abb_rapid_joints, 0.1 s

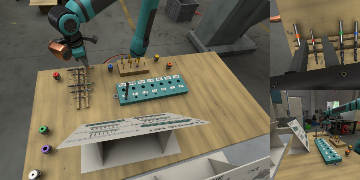R joints 70 -14 117 5 85 28, 221 -383 107, 3 16 -99, 99 -15 1, 25. Camera 751 -438 627, -46 33 -83, 45 89 11
MoveAbsJ [70.1,-14.0,117.0,5.1,85.2,27.9], vmax, fine, tool0;
g_MoveTo 25.4;

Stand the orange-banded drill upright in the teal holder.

MoveAbsJ [80.0,-6.9,115.8,9.3,93.5,21.1], vmax, fine, tool0;
